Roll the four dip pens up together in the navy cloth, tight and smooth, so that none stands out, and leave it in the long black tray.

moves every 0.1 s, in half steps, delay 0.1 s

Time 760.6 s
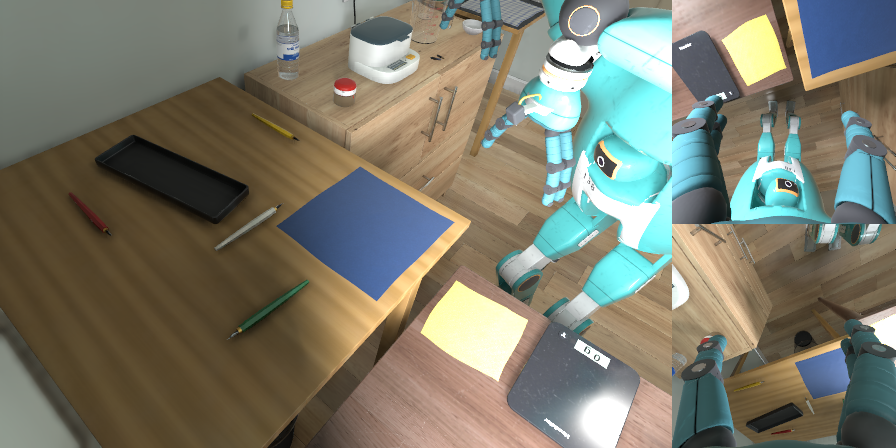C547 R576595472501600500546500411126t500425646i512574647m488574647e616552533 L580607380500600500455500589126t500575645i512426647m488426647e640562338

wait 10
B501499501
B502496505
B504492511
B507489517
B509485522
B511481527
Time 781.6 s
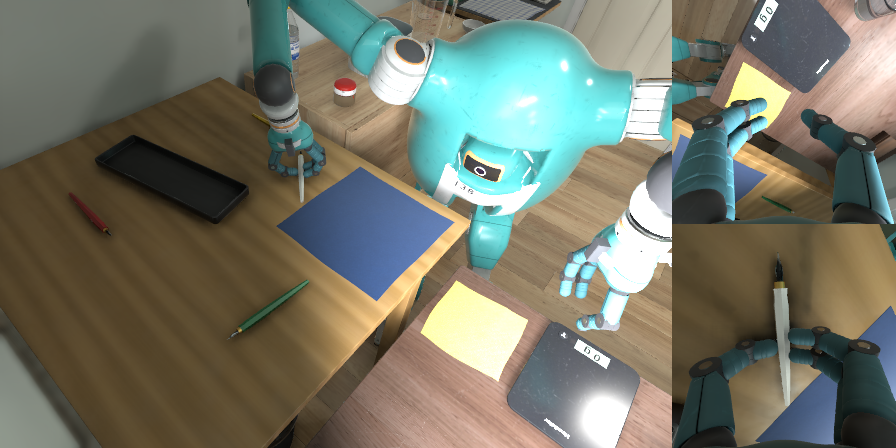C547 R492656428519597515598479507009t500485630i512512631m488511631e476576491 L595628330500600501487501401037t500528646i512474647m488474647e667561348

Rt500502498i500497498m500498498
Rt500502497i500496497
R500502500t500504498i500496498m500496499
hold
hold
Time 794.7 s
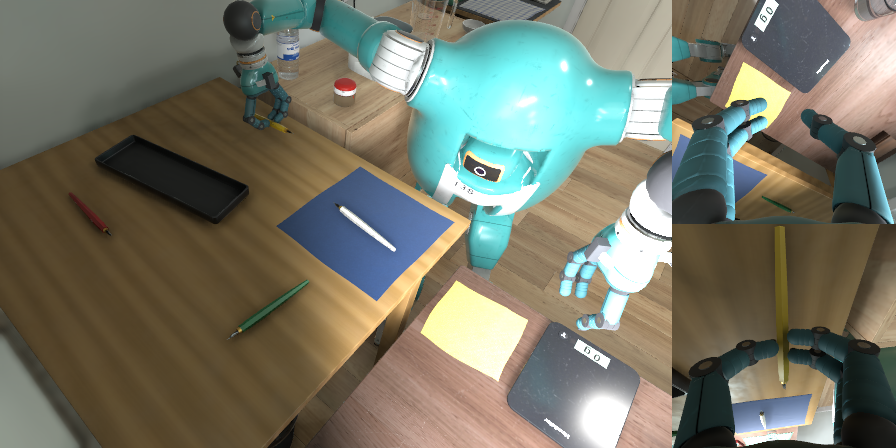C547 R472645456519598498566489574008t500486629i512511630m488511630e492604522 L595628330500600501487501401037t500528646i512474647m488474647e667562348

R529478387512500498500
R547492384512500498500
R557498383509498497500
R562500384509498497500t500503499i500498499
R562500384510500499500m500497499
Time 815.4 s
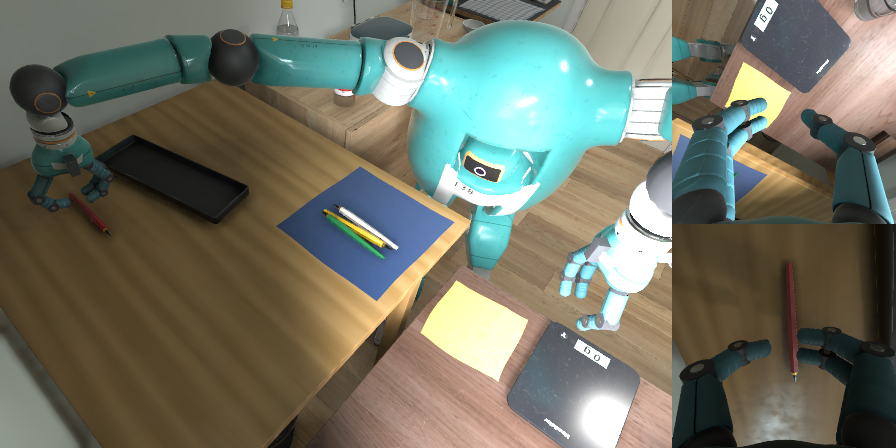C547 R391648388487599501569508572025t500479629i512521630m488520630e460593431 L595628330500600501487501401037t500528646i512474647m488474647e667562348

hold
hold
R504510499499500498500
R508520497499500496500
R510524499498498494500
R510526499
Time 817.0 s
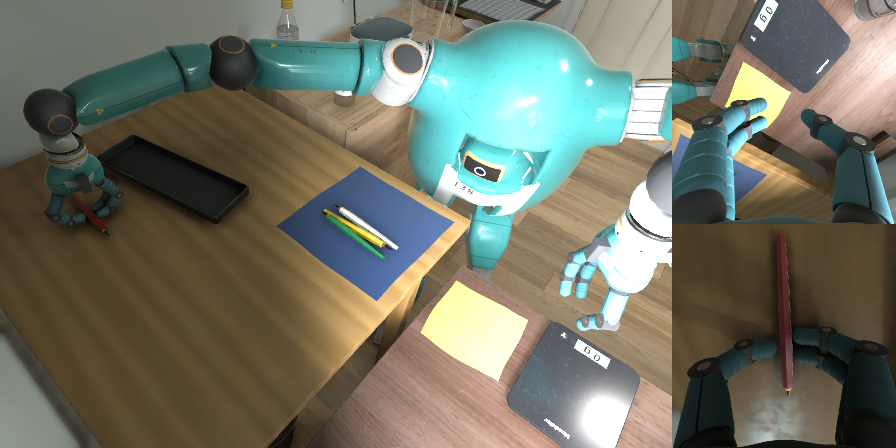C547 R393658387491600500569506573015t500484629i512516630m488517630e459597432 L595628330500600501487501401037t500528646i512474647m488474647e667562348

Rt500502500i500495500m500496500
Rt500503500i500495500m500496500
Rt500503500i500495500m500496500
Rt500499500i500499500m500500501
R500502500t500501498i500499498m500499499
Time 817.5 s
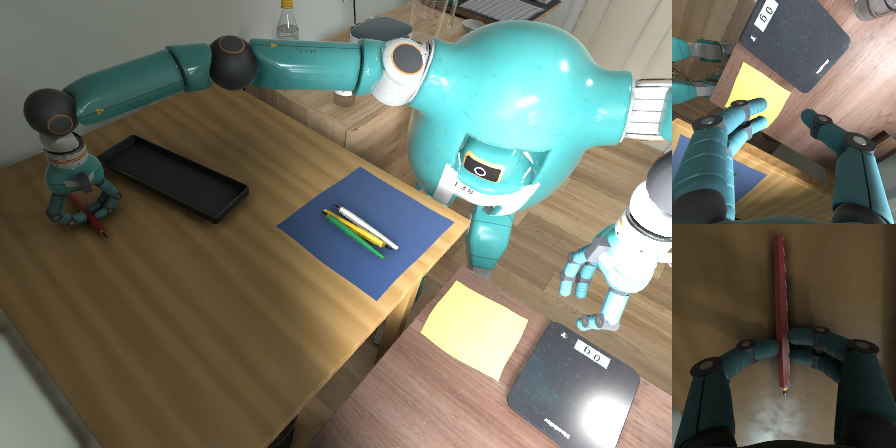C547 R393658387490600500569507572009t500486630i512511631m488512631e459597432 L595628330500600501487501401037t500528646i512474647m488474647e667562348

Rt500502498i500498498m500498498
hold
R500502500t500503499
hold
R500504500m500498500
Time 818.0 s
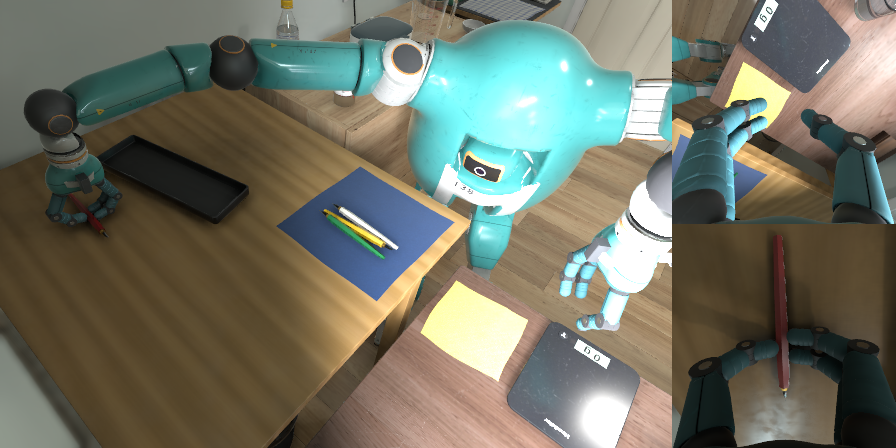C547 R393658387490600500569507572008t500486629i512511630m488512630e459597433 L595628330500600501487501401037t500528646i512474647m488474647e667562348

hold
R500502500
hold
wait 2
R500500500
R500494500
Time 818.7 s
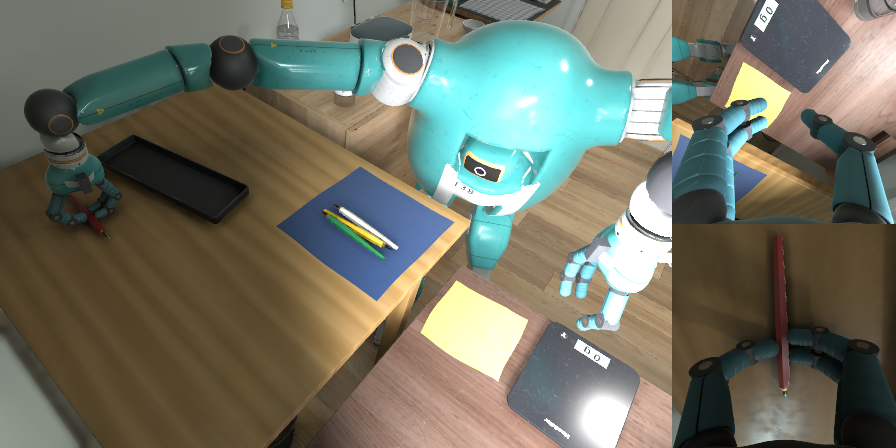C547 R394658387491600500569507572008t500486629i512511630m488512630e459597433 L595629330500600501487501401037t500528646i512474647m488474647e667562348

R500490500
R504482499
R514474497t500503498i500497499m500497498
R539466497501500497500
R568460496502500495500
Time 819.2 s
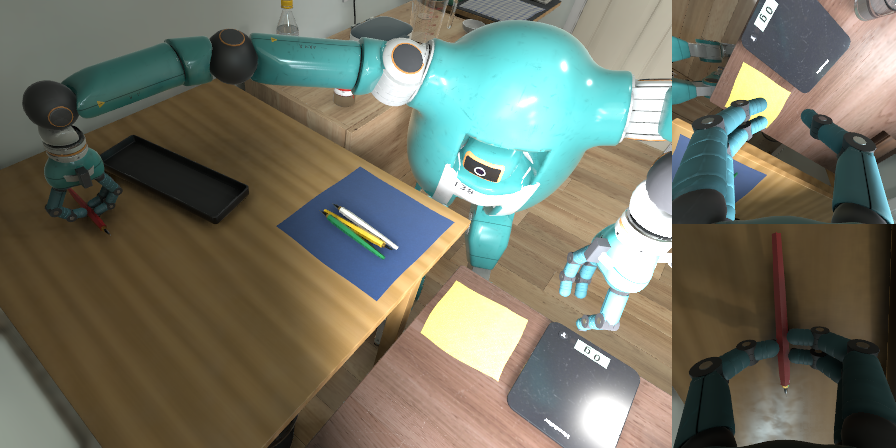C547 R397652387491600501569506573008t500486629i512511630m488511630e459593437 L595629329500600501487501401037t500528646i512474647m488474647e667562348

R595458493504500492500
R611462491505500490500
R621472490506500487500
R625482489508500487500
R627492488510500486500
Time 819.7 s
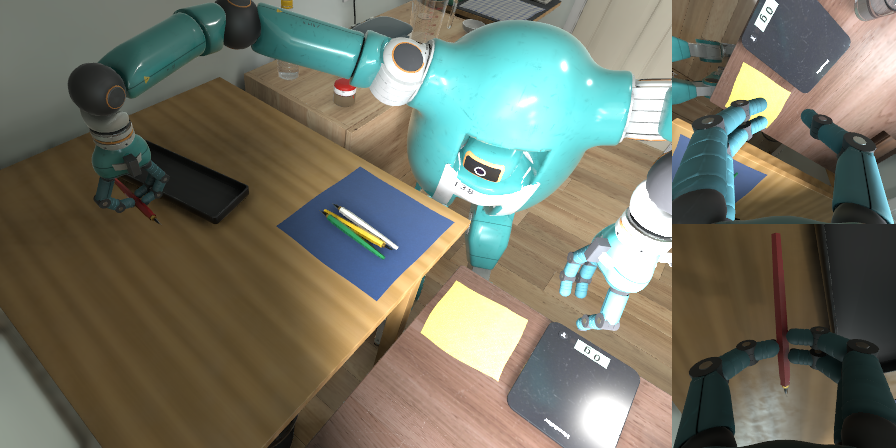C547 R427643386498600506568497573008t500486629i512511630m488511630e460584451 L595628330500600501487501401037t500528646i512474647m488474647e667562348

R629498487510500486500
R629502487509502484500
R627502488507502485500
R629502487507500485500
R629502487509500484500
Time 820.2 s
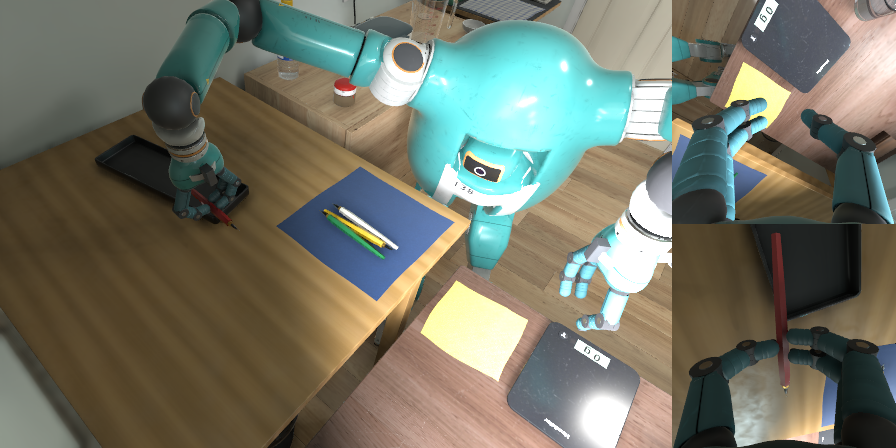C547 R461643384509599514568484572008t500486629i512511630m488511630e460583451 L595628330500600501487501401037t500528646i512474647m488474647e667562348

R627502488510500486500
R629504487510500486500e498508463
R629508487508500487500
R625512489506500487500
R622520492507500489500
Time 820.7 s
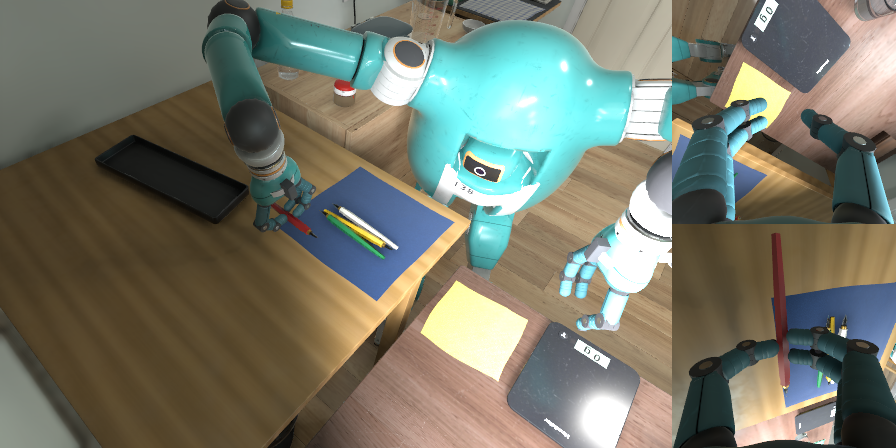C547 R496644382519596522565471570008t500486629i512511630m488511630e460586441 L595628330500600501487501401037t500528646i512474647m488474647e667562348

R615526490506500492500
R588528493504500494500
R560530496502502495500
R529530498
R508528499499500498500
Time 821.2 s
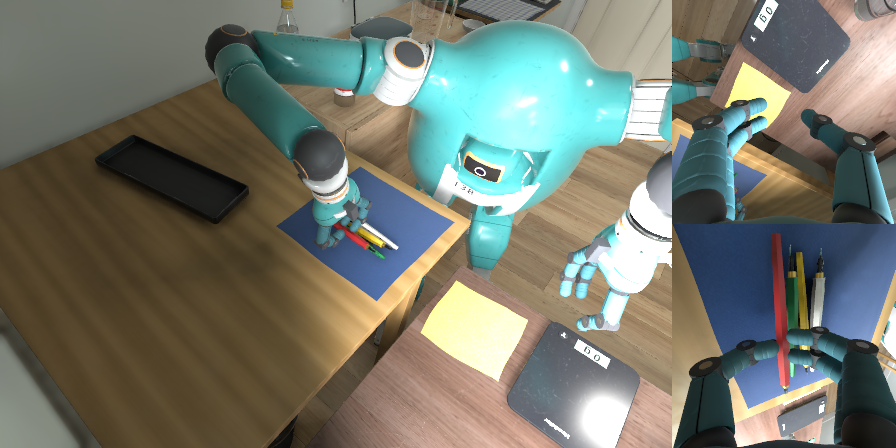C547 R516651381523594525564466569008t500486629i512511630m488511630e460592429 L595628330500600501487501401037t500528646i512474647m488474647e667562348

R500520500
R500512500
R500506500
hold
hold
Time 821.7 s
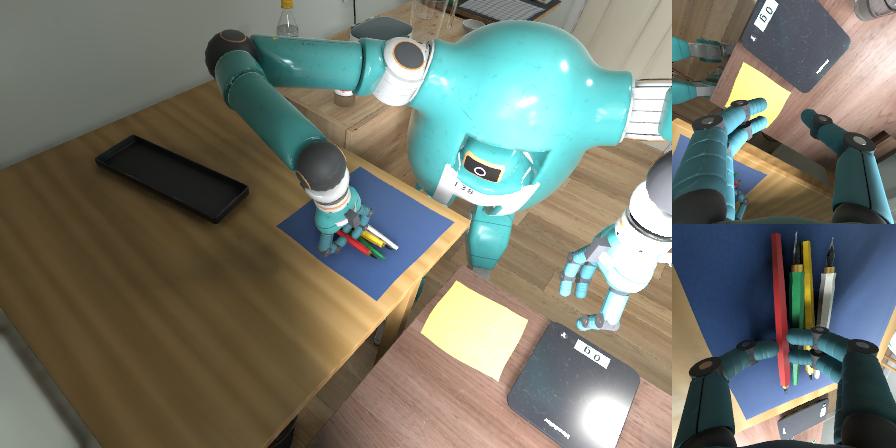C547 R516655381524594525564466569008t500486629i512511630m488511630e460593429 L595628330500600501487501401037t500528646i512474647m488474647e667562348

hold
R502500499e504492494
R506500498500498500500
R509498497500496500500
R512500498500496500500
hold
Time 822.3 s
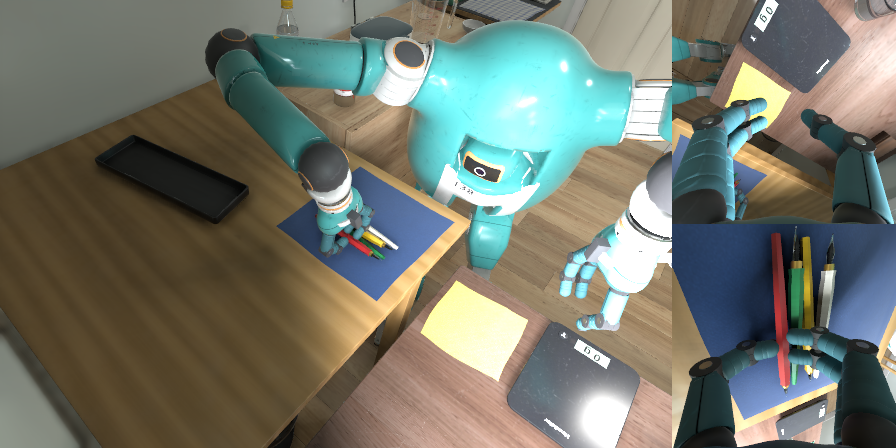C547 R518655381523594525563466570008t500486629i512511630m488511630e461592428 L595629330500600501487501401037t500528646i512474647m488474647e667562348

R504500499t500503499m500498500
R502498499t500501500i500499500m500499500
Rt500499500i500501500m500501500
Rt500498500i500502500m500502500
Rt500496500i500504500m500504500
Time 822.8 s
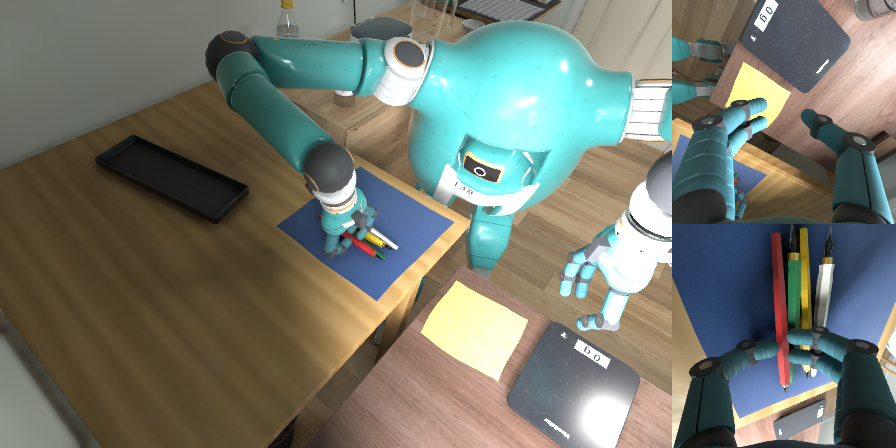C547 R519654381523594526562466570008t500486629i512511631m488511630e461592427 L595628330500600501487501401037t500528646i512474647m488474647e667562348

Rt500496500i500505500m500504500
Ri500505500m500504500
hold
hold
hold
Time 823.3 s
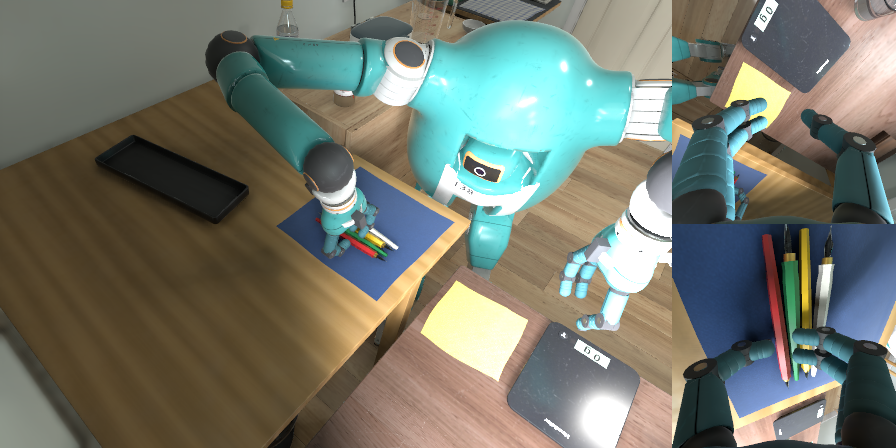C547 R519654381523594526562466570018t500482629i512517631m488517630e461592427 L595628330500600501487501401037t500528646i512474647m488474647e667562348

hold
R500498500
R500496500
R500488500
R500480500
R500470500495500504500
R503462501487498511500
